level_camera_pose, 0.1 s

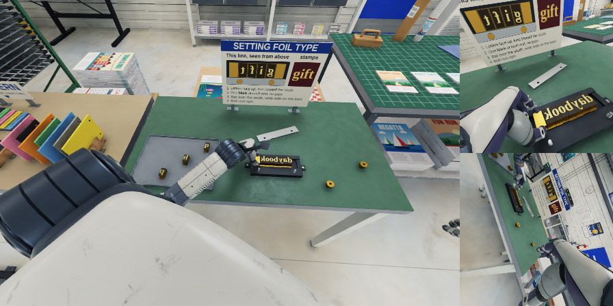R 524 440 57, 34 91 25, -41 -10 91, 96, tips 15 -12 123, 21 106 124, 4 106 125, -13 107 122, -28 104 102. L 108 612 422, 46 89 -3, -6 0 -100, 17, tips 15 -24 124, 15 -66 125, 7 -45 63, -10 -43 56, -22 -41 51. Base. Head 37 54. Camera 649, 0 81 59, 100 0 0
R631610264534591525459490591096t500500500i500500500m500500500r500500500l500500500 L527653356546589497494500400017t500500500i500500500m500500500r500500500l500500500 B500500500 E500500

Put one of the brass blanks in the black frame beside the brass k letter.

L527653356546589497494500400004t499501500i500499500r500501500 E501499
